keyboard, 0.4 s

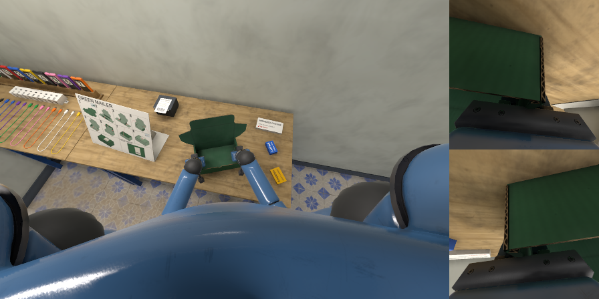R 72 852 402, -11 84 53, -98 0 -20, 27. L -156 855 357, -8 85 52, -98 1 -18, 27. Base. Camera 880, 0 90 44, 100 0 0

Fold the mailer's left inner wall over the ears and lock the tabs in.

R> a1 r9 w1 L> r17 B 0 0 -0.1
